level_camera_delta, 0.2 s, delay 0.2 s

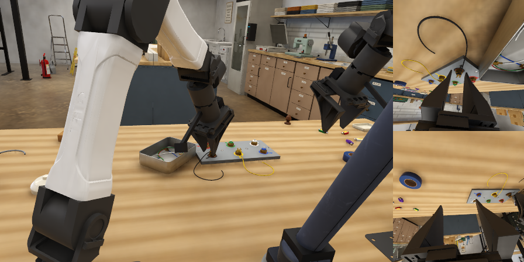R 365 207 645, -24 88 41, -85 1 -52, 73. L 51 301 663, 33 85 41, -77 -1 64, 29. Camera 338, 2 35 94, 100 -6 0

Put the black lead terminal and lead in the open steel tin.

R500500500500500500500 L502508506500500500500
